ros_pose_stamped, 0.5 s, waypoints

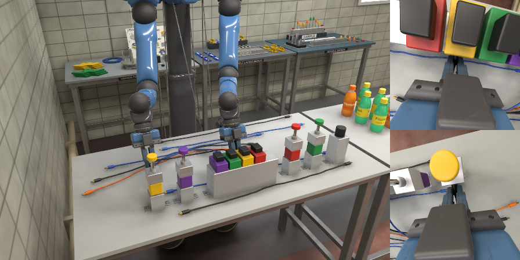R 652 -364 1010, 40 0 -92, 0 -100 0, 12. L 651 -22 960, 39 0 -92, 0 -100 0, 12. Base. Camera 1567 -520 1629, -83 30 -47, 35 94 -2
right_pose: {position: {x: 0.6518, y: -0.3638, z: 1.0096}, orientation: {x: -0.979, y: 0.001, z: -0.203, w: 0.001}}
right_gripper: {position: 0.0125}
left_pose: {position: {x: 0.6511, y: -0.0218, z: 0.9604}, orientation: {x: -0.980, y: 0.001, z: -0.201, w: 0.001}}
left_gripper: {position: 0.0122}
base: {forward: 0.0000, left: 0.0000, turn_left: 0.000}

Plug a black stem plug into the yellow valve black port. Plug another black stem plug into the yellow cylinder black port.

right_pose: {position: {x: 0.6591, y: -0.3637, z: 1.0160}, orientation: {x: -0.977, y: 0.000, z: -0.211, w: 0.000}}
right_gripper: {position: 0.0000}
left_pose: {position: {x: 0.6698, y: -0.0222, z: 0.9611}, orientation: {x: -0.977, y: 0.001, z: -0.215, w: -0.001}}
left_gripper: {position: 0.0000}
